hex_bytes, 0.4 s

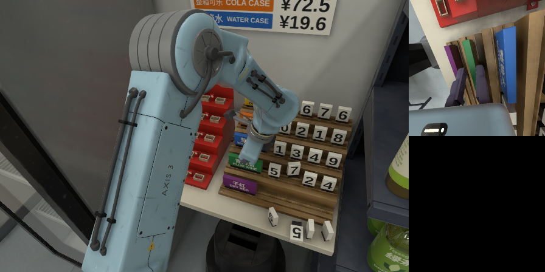R 61 564 513, -31 94 14, 41 0 91, 20. Base. Camera 678, -7 69 72, 99 11 0

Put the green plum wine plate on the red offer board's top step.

7CA7DC89F800800800E7F800800800
